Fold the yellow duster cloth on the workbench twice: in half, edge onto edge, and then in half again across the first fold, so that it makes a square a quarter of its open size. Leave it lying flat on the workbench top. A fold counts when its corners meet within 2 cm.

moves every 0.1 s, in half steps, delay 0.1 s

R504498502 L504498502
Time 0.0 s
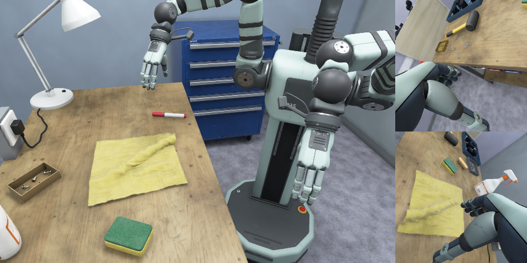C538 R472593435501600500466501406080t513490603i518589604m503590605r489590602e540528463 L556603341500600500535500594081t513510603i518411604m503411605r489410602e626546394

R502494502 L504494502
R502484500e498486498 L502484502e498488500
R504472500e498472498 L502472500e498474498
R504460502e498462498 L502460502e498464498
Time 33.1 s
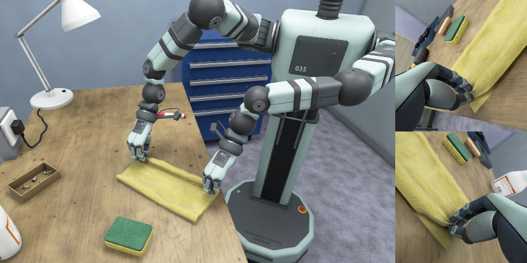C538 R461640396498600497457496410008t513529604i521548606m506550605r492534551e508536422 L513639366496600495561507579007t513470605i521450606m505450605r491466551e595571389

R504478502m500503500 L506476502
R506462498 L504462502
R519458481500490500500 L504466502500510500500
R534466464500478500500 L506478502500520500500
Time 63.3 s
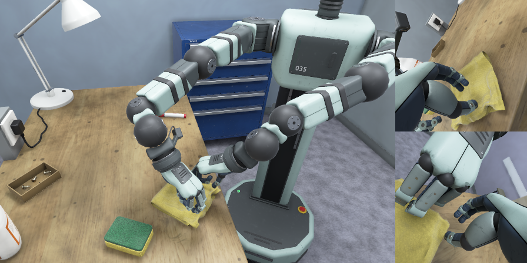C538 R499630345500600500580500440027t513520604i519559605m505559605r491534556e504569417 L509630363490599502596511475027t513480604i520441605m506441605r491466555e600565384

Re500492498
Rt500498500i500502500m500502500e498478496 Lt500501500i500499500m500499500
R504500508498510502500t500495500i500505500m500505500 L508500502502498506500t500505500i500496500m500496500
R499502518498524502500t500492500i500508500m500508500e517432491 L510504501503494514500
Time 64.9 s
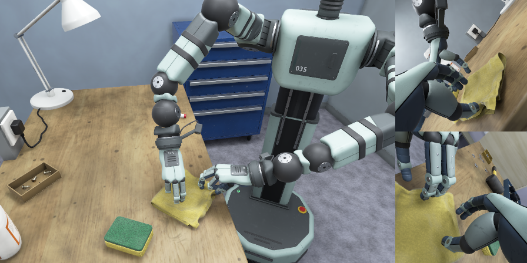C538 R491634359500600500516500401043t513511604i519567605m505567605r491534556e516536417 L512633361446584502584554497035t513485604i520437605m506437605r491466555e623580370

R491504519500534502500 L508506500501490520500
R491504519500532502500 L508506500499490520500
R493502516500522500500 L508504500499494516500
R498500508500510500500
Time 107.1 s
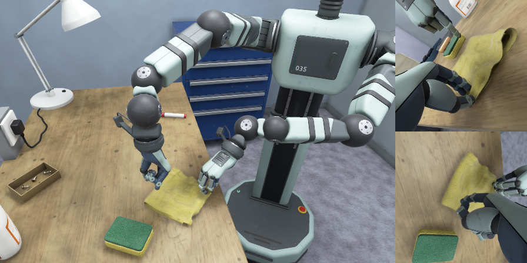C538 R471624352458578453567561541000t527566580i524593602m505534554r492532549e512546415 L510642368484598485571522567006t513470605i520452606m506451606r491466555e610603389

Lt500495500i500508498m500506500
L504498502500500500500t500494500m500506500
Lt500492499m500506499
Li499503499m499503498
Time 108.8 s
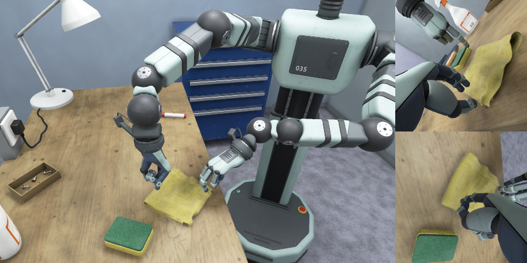C538 R471624351458578453567561542000t527566580i524593602m505534554r492532549e512546415 L512636365471593476577537551023t513479604i520443606m505442605r491466555e618601382

L514498495481524515500
L514498495481524517500
L510498497487518511500
hold
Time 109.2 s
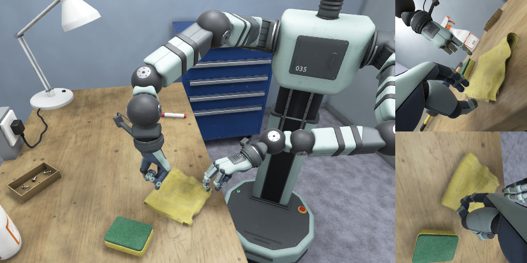C538 R471624352458578453567561541000t527566580i524593602m505534554r492532549e512546415 L514635363456585471580552531024t513479604i520443606m505442605r491466555e627600377

L502498502498502502500
hold
hold
L504500498496512504500
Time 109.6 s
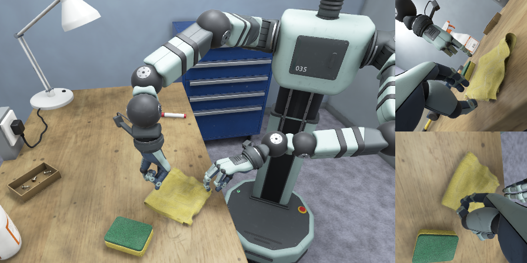C538 R471624352458578453567561541000t527566580i524593602m505534554r492532549e512546415 L514635363455584470580553528024t513479604i520443606m505442605r491466555e628600376

L504502496491524510500
L502502494489530511500
L500502496489530511500
L500502498489530511500
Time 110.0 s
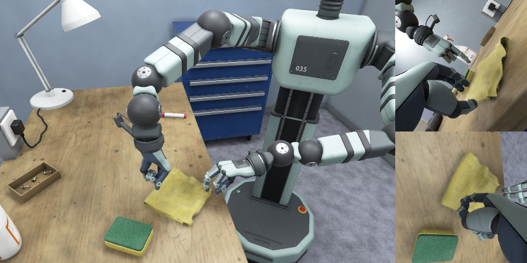C538 R471624352458578453567561541000t527566580i524593602m505534554r492532549e512546415 L513636362445579474580559511024t513479604i520442606m505442605r491466555e631599375

L502502496489530511500
L502502494489530511500e498502502
L502502496489530511500
L500502498489530513500
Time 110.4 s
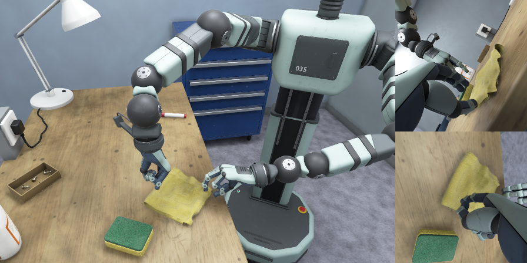C538 R471624352458578453567561541000t527566580i524593602m505534554r492532549e512546415 L513636362433572481574566488024t513479604i520442606m505442605r491466555e631598374

L500500496487530513500
L500502496489532511500
L500500496489530511500
L500502496489530511500
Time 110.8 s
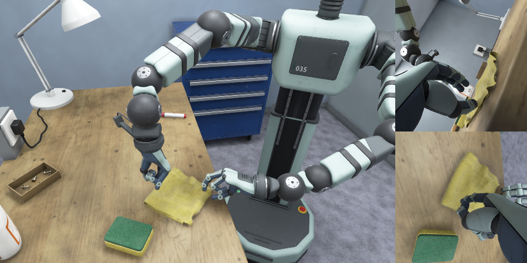C538 R471624352458578453567561541000t527566580i524593602m505534554r492532549e512546415 L512637360424564492563570466024t513479604i520442606m505442605r491466555e627598375

L502500498489528509500
L504498500494518506500
L504498502
hold
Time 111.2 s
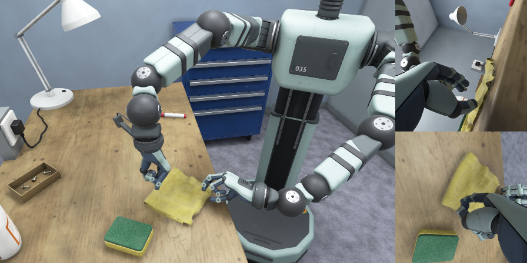C538 R471624352458578453567561541000t527566580i524593602m505534554r492532549e512546415 L511637360420560501552571452024t513479604i520442606m505442605r491466555e619598379

hold
hold
hold
L500496508505490490500t500503500i500497500m500497500
L497494514509480481500t500505500i500495500m500495500
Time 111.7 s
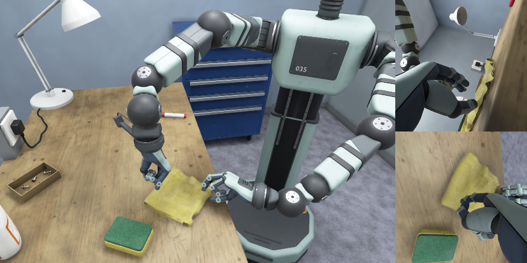C538 R471624352458578453567561541000t527566580i524593602m505534554r492532549e512546415 L511637360420560501552571453024t513479604i520442606m505442605r491466555e618598379

L499492516514478475500m500496500
L499492516514478475500
L497492516512476475500
L495494514512476475500e500482494
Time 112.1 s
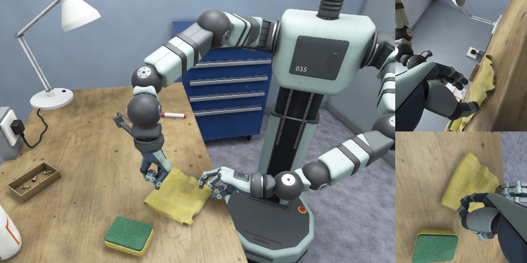C538 R471624352458578453567561541000t527566580i524593602m505534554r492532549e512546415 L511637362431573495570564468033t513483604i520438606m505438605r491466555e624593374

L495494514514478475500e492484498
L495496514514478475500
L495494514512478475500
L495492514512478475500
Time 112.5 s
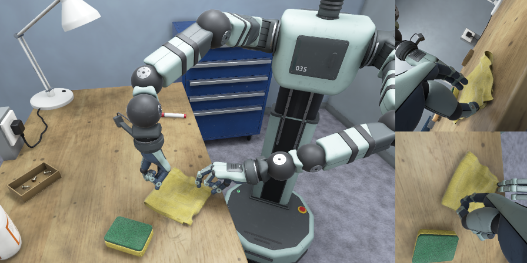C538 R471624352458578453567561541000t527566580i524593602m505534554r492532549e512546415 L510637365448585492585551487034t513484604i520438606m505438605r491466555e624589373

L495494512512476475500
L495494514512476475500
L497494512512478475500
L497498510511478477500
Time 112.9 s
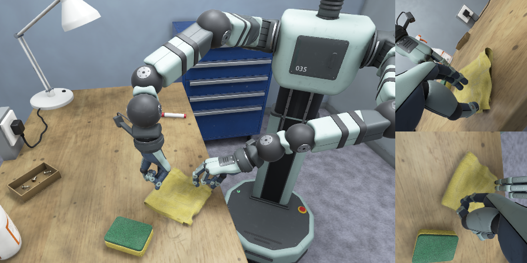C538 R471624352458578453567561541000t527566580i524593602m505534554r492532549e512546415 L509636368466594493594534507034t513484604i520438606m505438605r491466555e617583374

L500514508507486486500
L502528504
L504528500e493522510
L504520500500500500500e493522510
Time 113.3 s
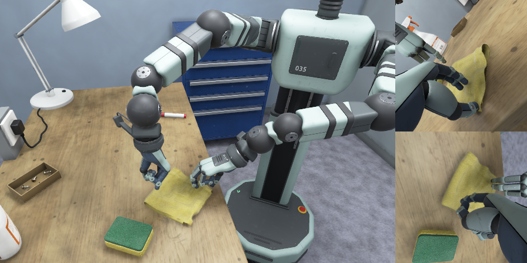C538 R471624352458578453567561541000t527566580i524593602m505534554r492532549e512546415 L508639369477597495596523518034t513484604i520438606m505438605r491466555e612581377

Le494510506
L504504502
hold
hold
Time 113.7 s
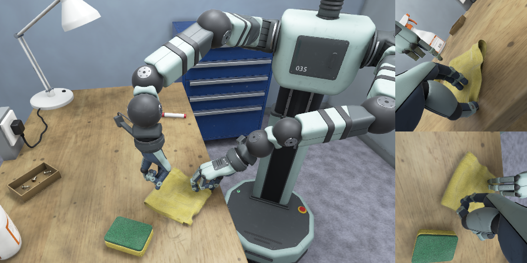C538 R471624352458578453567561541000t527566580i524593602m505534554r492532549e512546415 L508641369478597495596523518033t513483604i520438606m505438605r491466555e612584377

R499498512502512494500 L502504502500500496500t500499501i500503500m500502500
R497496522505524488500 L502506502502500494500t500495501i500506500m500505500
R494494526505528486500 L502506502500500498500i500506500m500505500
R494494526505530486500 L504506502498500504500t500495500i500506500m500505500
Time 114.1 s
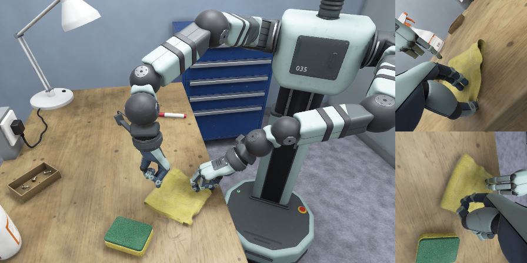C538 R470624354457580458573558536000t527566580i524593602m505534554r492532549e510546416 L508641369480598496596520519029t512482605i520440606m505440605r491466555e610583378

R494494526505530486500 L504504500500502508500t500494500i500506500m500505500
R497494524505528486500 L504504500500502508500i500506500m500505500
R494496526505528488500 L504500502498500508500t500495500i500506500m500506500
R494494526505528488500 L504498502t500495500i500506500m500506500
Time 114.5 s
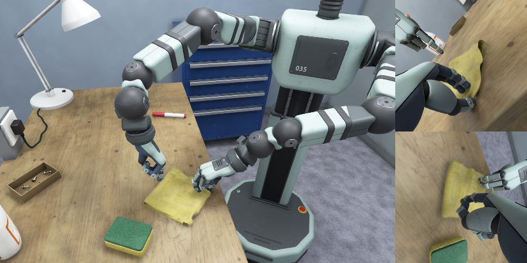C538 R468623359458586471585548521000t527566580i524593602m505534554r492532549e505546420 L508642369476597496595524518015t512475605i520448606m505446606r491466555e612584377

R496494526505528486500 L504496502t500495500i500507500m500506500
R494492526505530486500 Lt500495500i500507500m500506500
R494494528505530488500 Lt500494500i500507499m500506500
R496494528505528488500 L504496500t500494500i499507498m500506500
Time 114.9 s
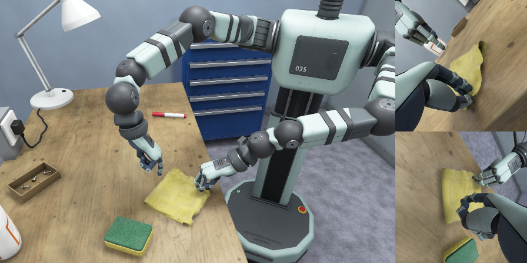C538 R466622365462591483592539503000t527566580i524593602m505534554r492532549e501546424 L508641369475597495595526518003t512469605i520455606m506453606r491466555e613584377

R496494526505528486500 L504496500t500494499m500506499
R494494526505528486500 Lt500492499m500506499
R492496528505528486500 L502498502t501493498m499504498
R494494526505528486500 L502496502t501488496i499504498m499507496r500500499
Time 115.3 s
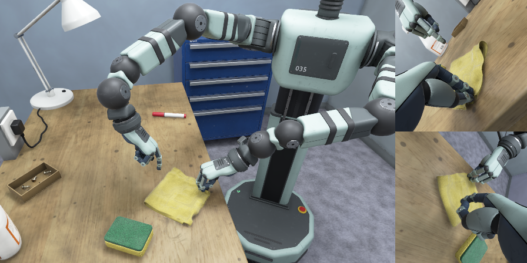C538 R465621370469595494594530484000t527566580i524593602m505534554r492532549e497545428 L508641369474597495595526518000t512467606i520461605m506457607r491466555e613584376

R494494526505528488500 L502482502500500504500t502483494i498506497m498509495r500500498
R494494526505528488500 L500466502500500508500
R494494526505530486500 L496450500497500512500r500500498
R496496526505526488500 L492442498497500512500t502486495r500500498
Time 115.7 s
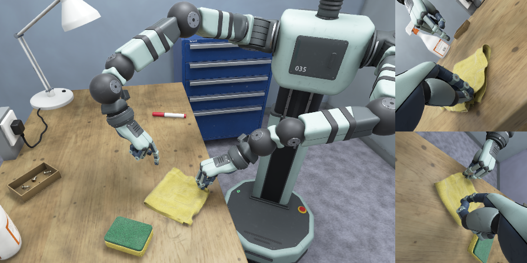C538 R463621376478597504591522465000t527566580i524593602m505534554r492532549e493545433 L508638369472596495594529518000t512464605i520461604m505458607r491466553e614583376

R499496518502516494500 L492458500500500508500r500500498
R502496508500506498500 Lr500500498
Lr500500498
Lt500499499i499500500m501499499r500499498
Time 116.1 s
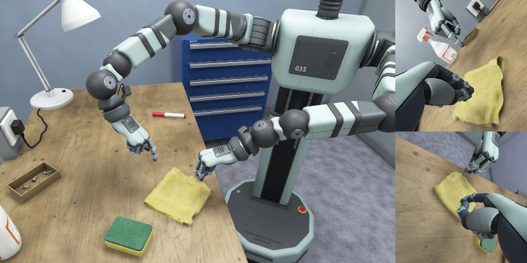C538 R462620379485598508587517453000t527566580i524593602m505534554r492532549e491545437 L506630369466594494592534518000t513461604i521460605m504461605r491466551e615580374

L504498502r500499500
R504498502 Lt500497499r500500502
L504498502
Lt500498499m500501500r500501502
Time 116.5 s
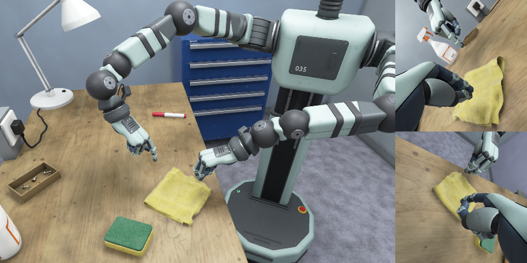C538 R462620379485598508587517453000t527566580i524593602m505534554r492532549e491545437 L506630369466594494592534518000t513462604i521458605m505459605r491465551e615580374

Lm500501500
Lt500499499i499501500m499500500r500500501
Lt500498499r500500501
Li499502499
hold
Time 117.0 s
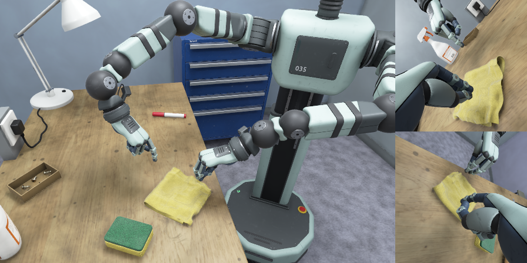C538 R462620379485598508587517453000t527566580i524593602m505534554r492532549e491545437 L506630369466594494592534518000t513463604i520457606m504459605r491466553e615580374

Lt501497499
Lm500501499r500500499
L508502500492498506500t501499499i500501500m500499500
L514506497481494511500t500506500i501495501m500493501r500500501e522526495
